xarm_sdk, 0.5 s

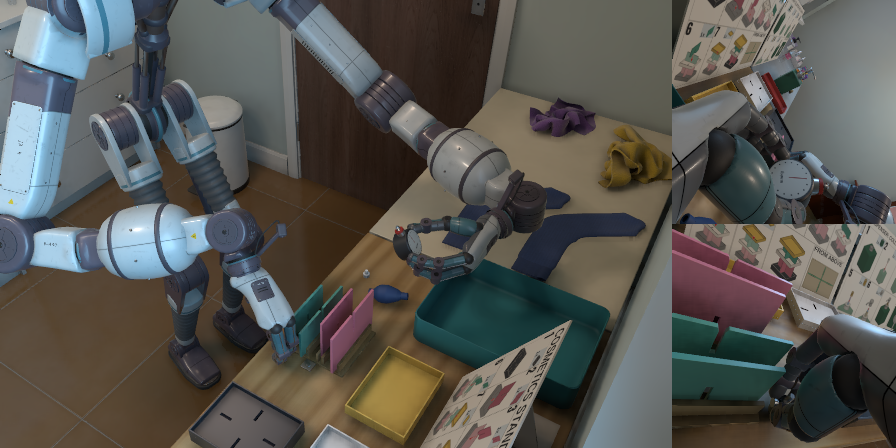R 626 -222 750, 9 -3 -100, 95 -30 10, 4, tips 22 46 153, 34 70 154, 9 72 155. L 735 53 912, -76 -64 -1, -62 74 26, 47, tips 22 -23 153, 29 -93 155, 6 -89 154. Camera 1277 -725 1769, -53 54 -65, 72 70 0
right.set_servo_cartesian([626.4, -222.0, 750.1, 174.4, 0.1, 72.7])
right.set_gripper_position(29)
right.move_thumb(21.7, 46.3, 153.1)
right.move_index(33.6, 70.1, 154.5)
right.move_middle(9.3, 71.5, 154.8)
left.set_servo_cartesian([735.2, 53.2, 911.9, 91.5, -75.0, -51.3])
left.set_gripper_position(338)
left.move_thumb(22.2, -23.2, 153.1)
left.move_index(28.6, -93.0, 154.6)
left.move_middle(5.6, -89.0, 154.1)

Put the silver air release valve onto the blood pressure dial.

right.set_servo_cartesian([621.5, -225.9, 836.5, 172.7, 2.0, 95.9])
right.set_gripper_position(0)
right.move_thumb(22.7, 59.2, 148.9)
right.move_index(32.3, 62.6, 152.3)
right.move_middle(8.5, 65.2, 152.1)
left.set_servo_cartesian([735.1, 53.4, 912.3, 91.5, -75.0, -51.3])
left.set_gripper_position(234)
left.move_thumb(23.3, -61.2, 142.1)
left.move_index(29.5, -67.0, 148.6)
left.move_middle(6.7, -76.9, 150.1)
